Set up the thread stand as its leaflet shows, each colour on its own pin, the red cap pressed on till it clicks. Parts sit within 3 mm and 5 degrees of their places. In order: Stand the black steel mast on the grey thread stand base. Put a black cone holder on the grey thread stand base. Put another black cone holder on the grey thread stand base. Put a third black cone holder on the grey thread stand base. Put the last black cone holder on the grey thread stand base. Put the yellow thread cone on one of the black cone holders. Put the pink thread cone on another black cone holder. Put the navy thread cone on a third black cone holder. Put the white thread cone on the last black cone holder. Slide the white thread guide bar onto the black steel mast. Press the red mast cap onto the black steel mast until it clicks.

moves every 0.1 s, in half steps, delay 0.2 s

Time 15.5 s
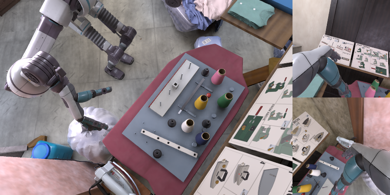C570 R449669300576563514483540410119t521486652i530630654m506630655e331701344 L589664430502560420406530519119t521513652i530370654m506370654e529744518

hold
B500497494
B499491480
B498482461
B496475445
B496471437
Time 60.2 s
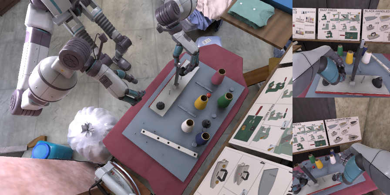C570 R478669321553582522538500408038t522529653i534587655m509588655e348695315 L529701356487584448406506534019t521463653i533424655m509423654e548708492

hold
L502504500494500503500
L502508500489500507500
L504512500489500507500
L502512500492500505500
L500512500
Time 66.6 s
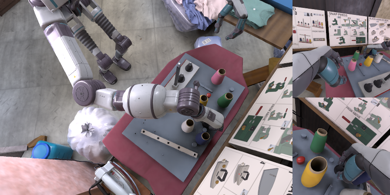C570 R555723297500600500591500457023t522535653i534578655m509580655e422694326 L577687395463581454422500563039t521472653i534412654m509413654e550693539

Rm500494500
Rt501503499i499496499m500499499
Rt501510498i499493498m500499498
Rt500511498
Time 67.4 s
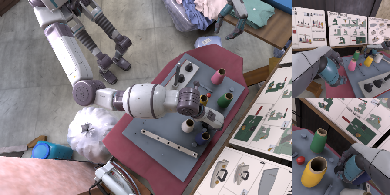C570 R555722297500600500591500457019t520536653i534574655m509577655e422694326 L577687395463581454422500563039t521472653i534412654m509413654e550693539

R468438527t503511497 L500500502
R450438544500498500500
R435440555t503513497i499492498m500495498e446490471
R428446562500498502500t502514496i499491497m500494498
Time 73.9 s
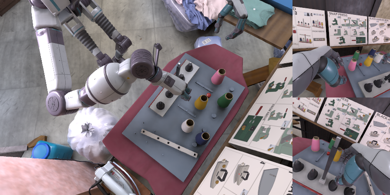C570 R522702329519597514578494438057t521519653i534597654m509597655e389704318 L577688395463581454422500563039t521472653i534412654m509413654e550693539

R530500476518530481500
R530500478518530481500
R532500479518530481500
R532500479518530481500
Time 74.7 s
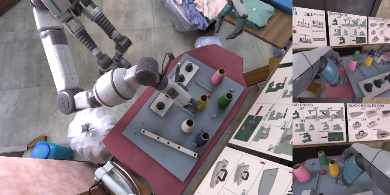C570 R536701321551583523545497411057t521519653i534597654m509597655e395714324 L577687395463581454422500563039t521472653i534412654m509413654e550693539

R513500493505512492500
R508500495503508494500
hold
hold
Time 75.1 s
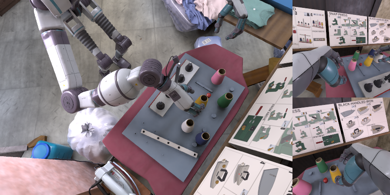C570 R539700318560577522534500406057t521519653i534597654m509597655e397717326 L577688395463581454422500563039t521472653i534412654m509413654e550693539

R500500500500500500500
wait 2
R510514505
R521528508
R531542513
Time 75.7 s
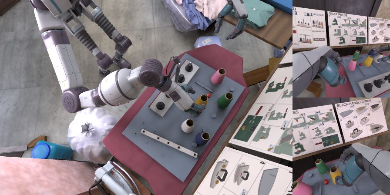C570 R540701318561577521533500406057t521519653i534597654m509597655e398717326 L577687395463581454422500563039t521472653i534412654m509413654e550693539

R535542513
R531540511
R525532508
R514518505
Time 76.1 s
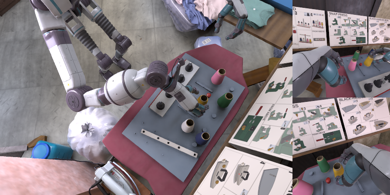C570 R547709320560577522534500406057t521519653i534597654m509597655e402721330 L577688395463581454422500563039t521472653i534412654m509413654e550693539

hold
hold
Rt500502500i500498500m500498500
Rt500505500i500495500m500495500
Rm500495500
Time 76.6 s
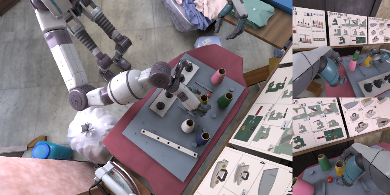C570 R549711321561577521533500406057t521519653i534596654m509596655e403722331 L577687395463581454422500563039t521472653i534412654m509413654e550693539

Rt500504500i500495500m500495500
Rt500504500i500495500m500495500
Ri500495500m500495500
Rt500504500i500495500m500498500
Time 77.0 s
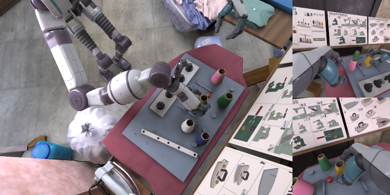C570 R549711321561577521533500406046t522524653i534590654m509590655e403722331 L577687395463581454422500563039t521472653i534412654m509413654e550693539

Rt500504500i500495500m500501500
Ri500495500
Ri499499500m500497499
Rt500509498i499496499m500493498
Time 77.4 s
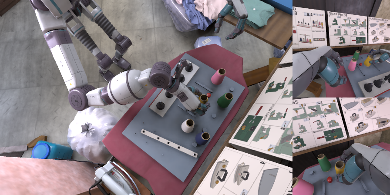C570 R549711321561577521533500406040t522527653i534586655m509590655e403722331 L577687395463581454422500563039t521472653i534412654m509413654e550693539

Rt501516497i499493498m500490498
R500498500m500492498
R500482500t501516497i499491498m499491498e503486492
R498464500t501517496
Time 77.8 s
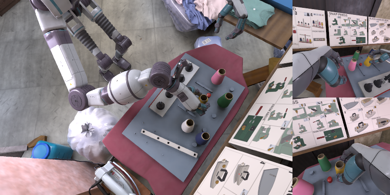C570 R549711321561577521533500406037t522528653i534585654m509587654e403722331 L577688395463581454422500563039t521472653i534412654m509413654e550693539

R484446499t501518496i499491498m499491497
R464442499t501519496m500491497
R434446496
R408456496i499491498e430488472
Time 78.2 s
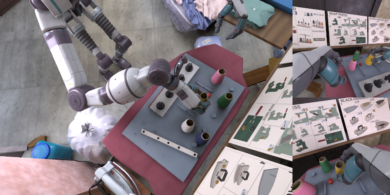C570 R546702321561577521533500406037t522528653i534585654m509587654e403718328 L577688395463581454422500563039t521472653i534412654m509413654e550693539

R392464495500498500500e412488470
R388462494e408488474
R390464495e408486478
R392464495502498502500
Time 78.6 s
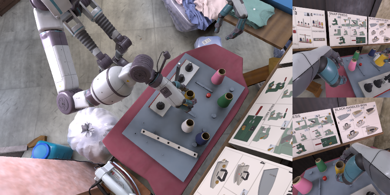C570 R526694320561576521533499406037t521528653i534585654m509587654e387716323 L577687395463581454422500563039t521472653i534412654m509413654e550693539

R400468495502496502500
R410474496
R432488498
R456502498
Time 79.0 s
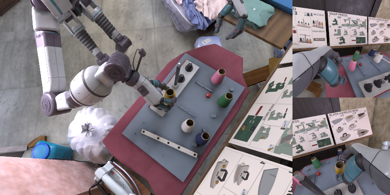C570 R506688320561576522535499406037t521528653i534585654m509587654e369713320 L577687395463581454422500563039t521472653i534412654m509413654e550693539

R480512498
R494512499
R500510500
hold
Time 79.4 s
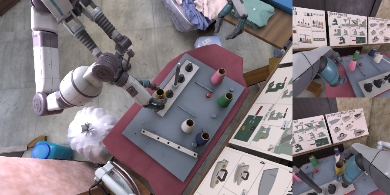C570 R500689319560577522535500406037t521528653i534585654m509587654e363714320 L577688395463581454422500563039t521472653i534412654m509413654e550693539

hold
hold
R500514498500500502500
R500532498502500504500
R502546498
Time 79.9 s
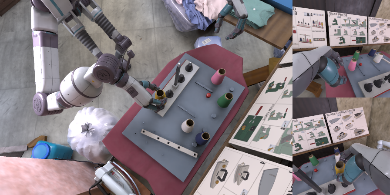C570 R500689319560577523535500406037t521528653i534585654m509587654e363714321 L577687395463581454422500563039t521472653i534412654m509413654e550693539

R502548498e483514507
R500550500
R498548500
R500540500
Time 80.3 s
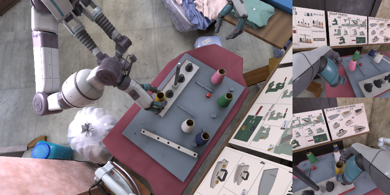C570 R500699319558578523535501406037t521528653i534585654m509587654e360717322 L577688395463581454422500563039t521472653i534412654m509413654e550693539

R500530498
R500516500
R498506500500500502500
hold
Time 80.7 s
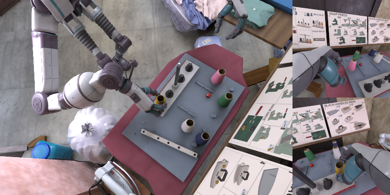C570 R500706319559578523535501406037t522528653i534585654m509587654e357720324 L577687395463581454422500563039t521472653i534412654m509413654e550693539

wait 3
Rt501510498i499495499m500495499
Rt499500500i500499500m500499500
Rt500499500i500501500m500501500
hold
Rt500500499i500501500m500501500
Rt500499500i500501500m500501500
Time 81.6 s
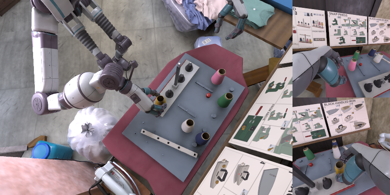C570 R500706319558578523535502406041t522526653i534586655m509588655e357720324 L577687395463581454422500563039t521472653i534412654m509413654e550693539

Rt500495500i500506500m500505500
Rt500491500i500511500m500510500
Rt500493500
Rt500497500i500505500m500505500
hold
Rm500499500
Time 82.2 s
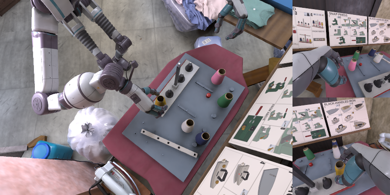C570 R500706319558578523535502406058t522519653i534597655m509597655e357720324 L577687395463581454422500563039t521472653i534412654m509413654e550693539

R496490498
R484472495
R477450490
R479430488e498464482
R505422490e530460478
